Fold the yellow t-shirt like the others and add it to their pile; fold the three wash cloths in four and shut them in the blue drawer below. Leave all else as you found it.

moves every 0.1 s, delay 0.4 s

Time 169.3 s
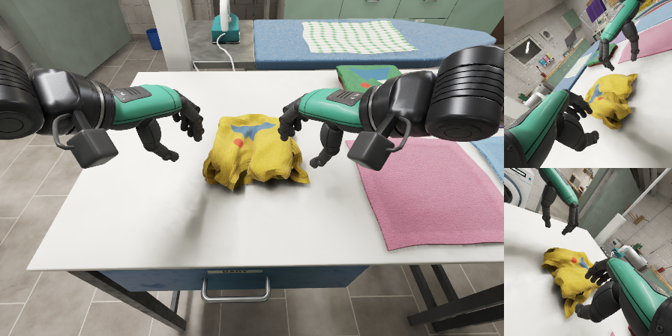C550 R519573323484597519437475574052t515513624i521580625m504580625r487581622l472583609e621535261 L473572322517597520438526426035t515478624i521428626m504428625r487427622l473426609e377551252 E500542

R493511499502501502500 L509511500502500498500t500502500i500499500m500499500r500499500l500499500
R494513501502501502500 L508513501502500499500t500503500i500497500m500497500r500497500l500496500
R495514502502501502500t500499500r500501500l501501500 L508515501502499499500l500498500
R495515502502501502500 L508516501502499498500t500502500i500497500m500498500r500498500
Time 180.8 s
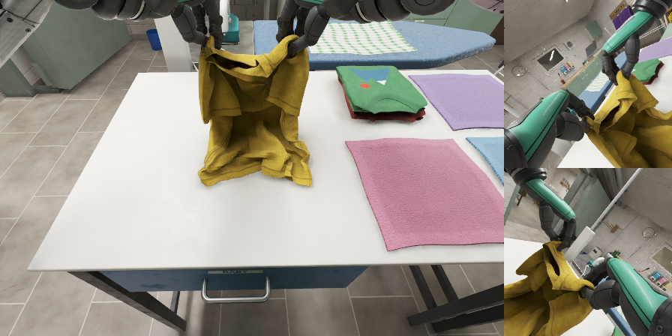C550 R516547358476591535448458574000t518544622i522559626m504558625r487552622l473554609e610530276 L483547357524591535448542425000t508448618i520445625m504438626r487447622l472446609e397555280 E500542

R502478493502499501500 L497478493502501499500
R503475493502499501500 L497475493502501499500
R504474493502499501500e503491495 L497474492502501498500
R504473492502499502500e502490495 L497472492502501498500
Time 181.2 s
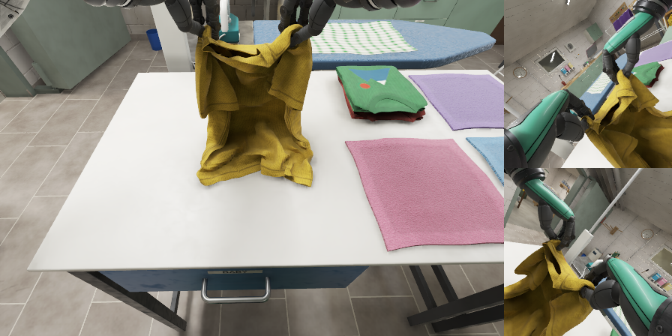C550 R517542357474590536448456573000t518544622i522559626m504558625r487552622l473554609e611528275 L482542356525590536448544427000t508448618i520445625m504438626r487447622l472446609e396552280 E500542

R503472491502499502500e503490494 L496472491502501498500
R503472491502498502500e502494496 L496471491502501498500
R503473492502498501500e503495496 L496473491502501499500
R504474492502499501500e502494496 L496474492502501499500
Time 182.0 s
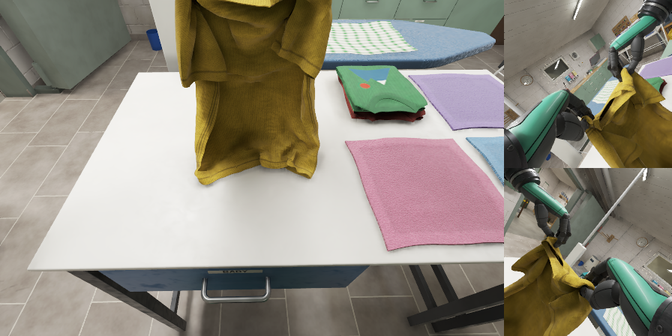C550 R519521350470587540447450569000t518544622i522559626m504558625r487552622l473554609e613522271 L479520350530587540448550431000t508448618i520445625m504438626r487447622l472446609e395545281 E500542

R504477491502499502500 L497477490502502499500
R504476489503499502500 L497476489502501498500
R504475488503498502500 L497476488503501498500
R503475487502498502500 L497475488503502498500
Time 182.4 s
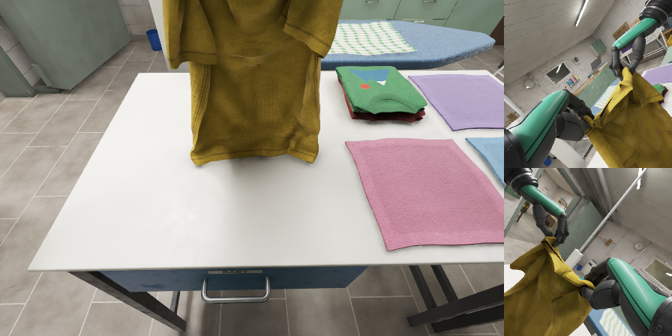C550 R520511347467585542447447566000t518545622i522559626m504558625r487552622l473554609e613521270 L478511347533585542448553433000t508448618i520445625m504438626r487447622l472446609e395542281 E500542

R504475488502499502500 L497475488503502498500
R503476488502499502500 L496476488502502498500
R504476489503498502500e501493495 L496477488502501498500
R503477489503498502500 L496478488502501498500
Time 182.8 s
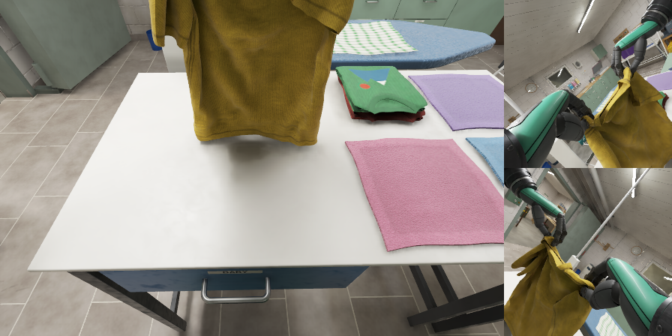C550 R521501343464582544447443563000t518545622i522559626m504558625r487552622l473554609e614519269 L477501343536582544448557436000t508448618i521445625m504438626r487447622l472446609e395538282 E500542

R504479489502499502500 L496479489502501498500
R504482490501499502500 L496481490502501499500
R503484492501499501500 L497485492502501499500
R503487494501500501500 L497487493
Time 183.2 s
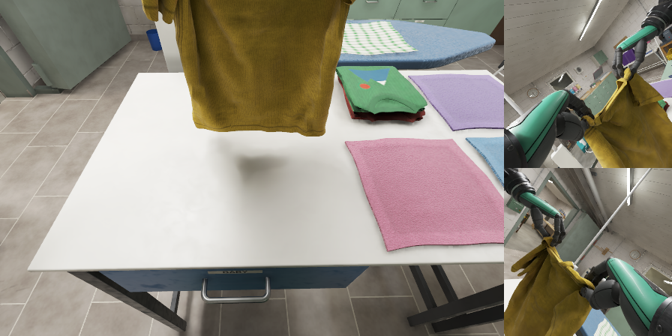C550 R522491338460580546448440560000t518545622i523560626m504558625r487552622l473554609e614517267 L477491338539580546448560439000t508448618i521445625m504438626r487447622l472446609e396535282 E500542

R503491496501500501500 L497490496501500499500
R503494498 L498493497
R502496499
L498499500500500500500
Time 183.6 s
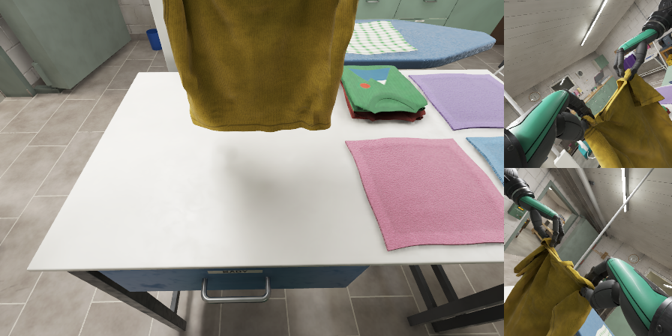C550 R523483334458578547448437558000t518545622i523560626m504559625r487552622l473554609e614515266 L476483334542577547449563442000t508448618i521445625m504438627r487447622l472446609e396531283 E500542

hold
hold
hold
hold
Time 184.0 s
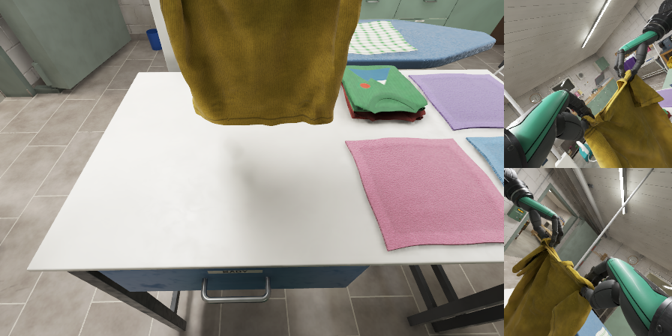C550 R523480333457577547448436557000t518545622i523560626m504559626r487552622l473554609e614514266 L476480332543577548449564443000t508448618i521444625m504438627r487447622l472446609e397530283 E500542

hold
hold
hold
hold
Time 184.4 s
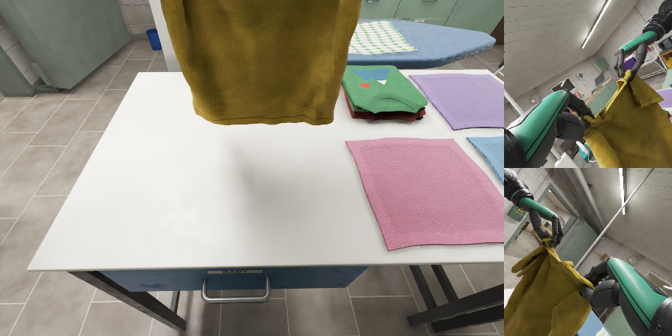C550 R523480333457577547448436557000t518545622i523560626m504559626r487552622l473554609e614514266 L476480332543577548449564443000t508448618i521444625m504438627r487447622l472446609e397530283 E500542

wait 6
R500500500 L500500500
R499500499 L501500499
R498500499 L502500498
R498500498 L502500498
hold
L500500500
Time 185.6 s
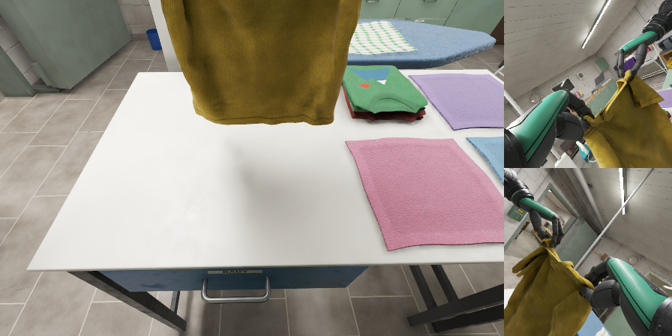C550 R523480332457577547449436557000t518545622i523560626m504559626r487552622l473554609e614514266 L476481332543577548449564443000t508448618i521445625m504438627r487447622l472446609e397530283 E500542

hold
hold
hold
hold
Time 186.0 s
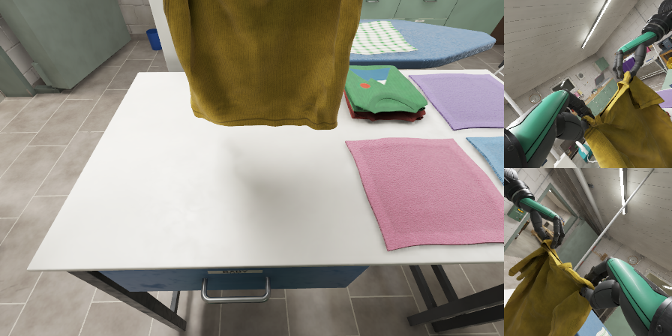C550 R522480332457577547449436557000t518545622i523560626m504558625r487552622l473554609e614514266 L477480331543577548449564443000t508448618i521445625m504438627r487447622l472446609e397530283 E500542

B501504500
B502516500
B505531499
B506539499
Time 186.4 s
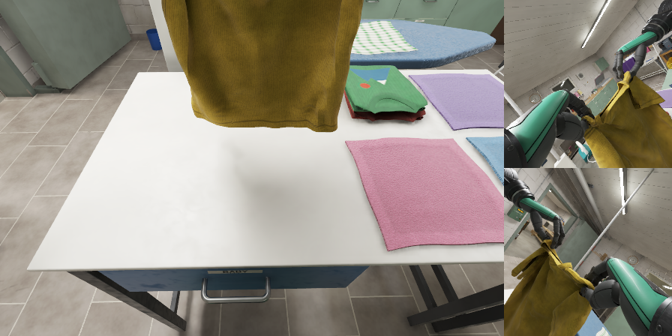C550 R522480332457577547449436557000t518545622i523560626m504558625r487552622l473554609e614514266 L477480331543577548449564443000t508448618i521445625m504438627r487447622l472446609e397530283 E500542

Lr500501500 B506536500
B503522500
hold
hold
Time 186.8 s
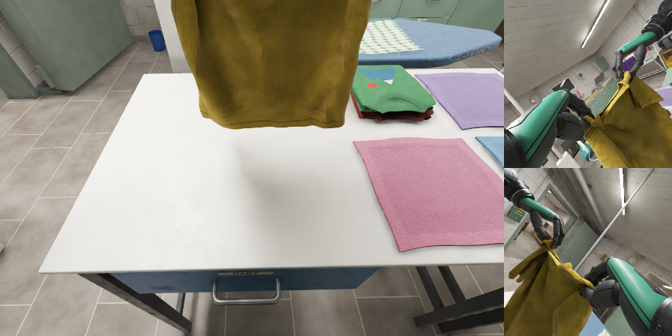C550 R523480332456576548449435557000t518545622i523560626m504558625r487552622l473554609e614514266 L477480331543577548448564443000t508448618i521445625m504438627r487447622l472446609e398530283 E500542

hold
R502499500
hold
hold
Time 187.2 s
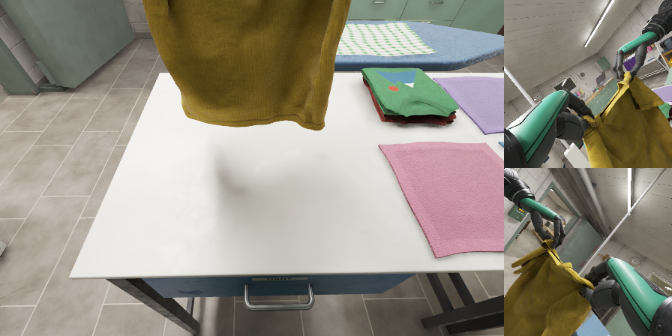C550 R522481332457577547448436557000t518545622i523560626m504558625r487552622l473554609e615514266 L477481332544576548450565443000t508448618i521445625m504438627r487448622l472446609e399530283 E500542

hold
hold
hold
hold
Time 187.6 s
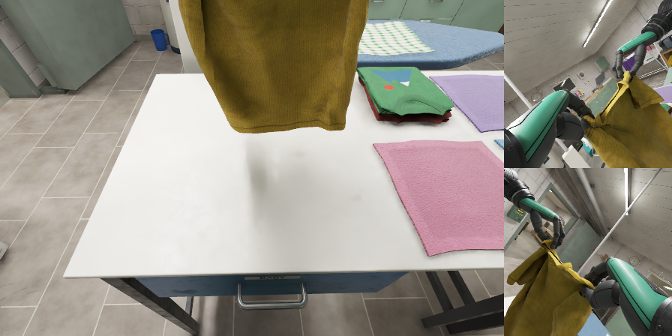C550 R522480332457577547448436557000t518545622i523560626m504558625r487552622l473554609e615514266 L477481332543577548449564443000t508448618i521445625m504438627r487448622l472446609e398530283 E500542

R498500500 L498500500
hold
hold
hold
